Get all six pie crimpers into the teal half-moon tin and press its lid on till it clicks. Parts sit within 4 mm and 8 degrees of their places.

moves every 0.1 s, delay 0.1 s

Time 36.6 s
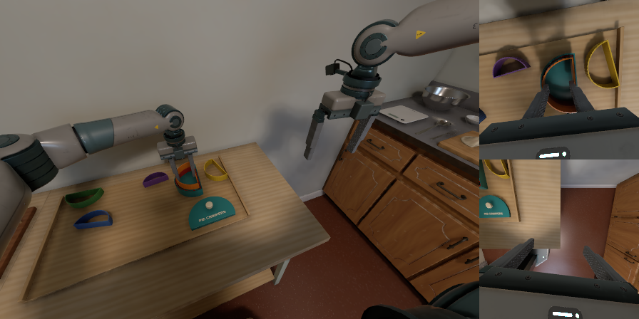C542 R562583350500600500597500523128e622487295 L442637377500600499593500536052e387560313

L499506499
L499506499
L500506499
L500506499
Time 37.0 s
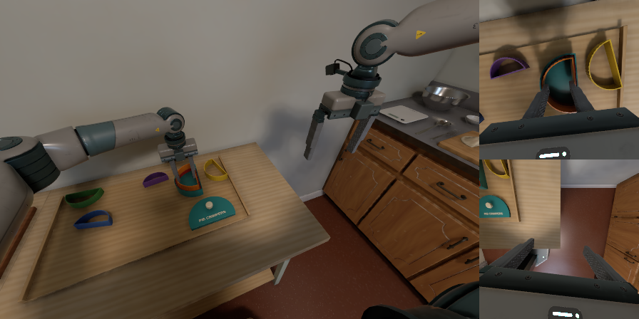C542 R562583350500600500597500523128e622487295 L442639378500600500593500536052e387561313

L500507498
L499507498
L499507498
L499506499
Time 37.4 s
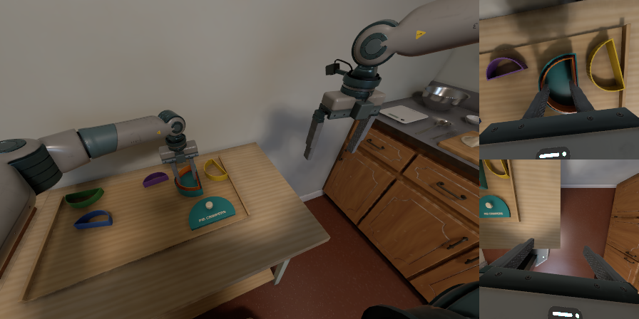C542 R562583350500600500597500523128e622487295 L442642378500600499593500536052e388563313

L499506499
L499506499
L499506499
L500505499
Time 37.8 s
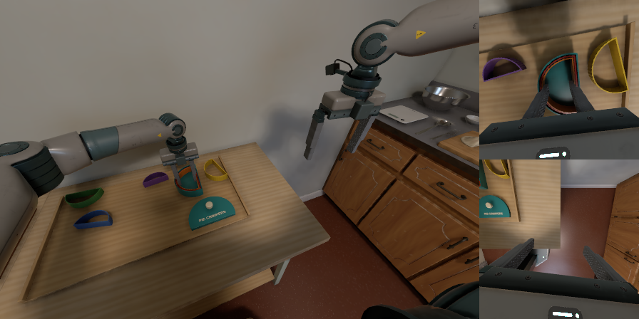C542 R562583350500600500597500523128e622487295 L442644378500600499593500536052e388564313

L499499498
hold
hold
hold
